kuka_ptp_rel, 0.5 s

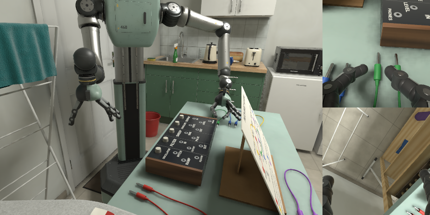R joints 21 -2 5 96 -8 -116 -86, 571 -233 951, 0 -1 -100, 0 100 -1, 126, tips 0 -76 145, 23 103 129, 0 74 147, -23 103 129. L joints 42 79 -108 92 24 17 153, 462 424 845, 65 -50 -58, -62 -79 -1, 24, tips 0 22 145, 23 -103 129, 0 -20 146, -23 -103 129. Torso joints 856. Base. Camera 1321 -180 1281, -89 27 -36, 29 96 1

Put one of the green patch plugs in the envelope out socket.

R: PTP_REL {A1 0.10, A2 0.01, A3 -0.11, A4 -0.16, A5 0.01, A6 0.01, A7 0.10}
L: PTP_REL {A1 -3.30, A2 -4.67, A3 0.51, A4 -6.04, A5 3.06, A6 0.90, A7 1.39}
L: GRIP(24.6)
